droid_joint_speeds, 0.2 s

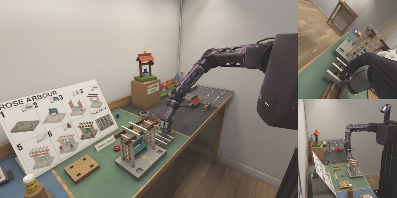R joints 83 56 -120 106 109 -17 -44, 431 -132 48, 5 11 -99, 34 93 12, 11, tips 13 27 105, 20 51 106, 5 51 105, -8 34 55, -18 33 50. Torso joints 742. Base. Camera 285 479 471, 33 -86 -38, -94 -35 -3

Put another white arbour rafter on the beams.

[-0.16, -0.06, 0.06, -0.10, 0.03, 0.05, -0.10, 0.86, 0.000, 0.000, 0.000, 0.000, 0.000, 0.000, 0.000, 0.000, 0.000, 0.000, 0.000, 0.000, 0.000, 0.000, 0.000, 0.000, 0.000, 0.000, 0.00]
